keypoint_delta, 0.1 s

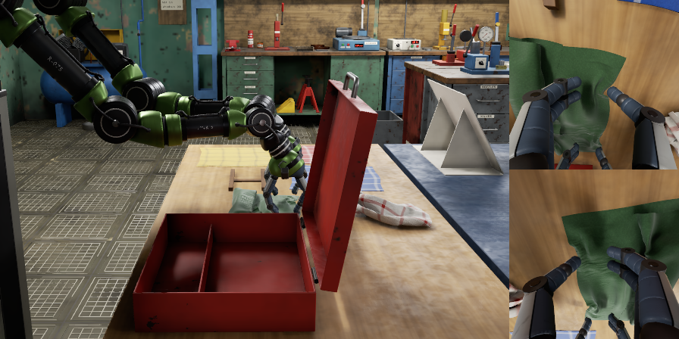R 80 509 1461, 0 100 0, -100 0 2, 38, tips 0 -28 145, 12 27 147, -12 27 147. L 84 508 1625, 0 100 0, 100 0 -2, 38, tips 0 28 146, 12 -27 147, -12 -27 147. Base. Camera 545, 0 27 96, 100 0 0

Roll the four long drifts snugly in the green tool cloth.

R505505488505500500496500500t500500500i500500500m500501500 L501505512505500500496500500t500500500i500500500m500500500 B500500500
